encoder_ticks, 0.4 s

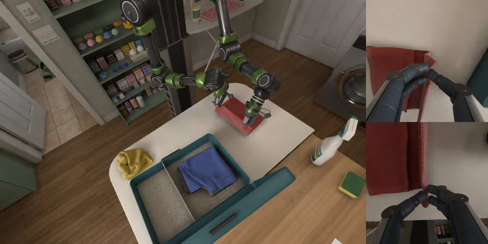R joints -22 -4 116 35 -99 116, 394 -40 104, 0 -6 -100, 9 -99 6, 0, tips 0 -9 146, 12 7 147, -12 7 148. L joints -17 24 78 41 -84 114, 595 -26 103, 0 -8 -100, 8 -99 8, 0, tips 0 8 145, 12 -6 146, -12 -6 146. Torso joints 733. Base. Camera 872 -543 895, -53 27 -81, 60 79 -13
1803,2000,3372,2449,925,3367,0,0,-9,146,12,7,147,-12,7,148,1851,2323,2931,2516,1094,3345,0,0,8,145,12,-6,146,-12,-6,146,733,0,0,2048

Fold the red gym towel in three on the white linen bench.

1690,2048,3345,2373,929,3465,0,0,24,123,12,-23,130,-12,-22,130,1930,2284,2985,2605,1051,3299,0,0,-24,123,12,21,131,-12,19,132,733,0,0,2048
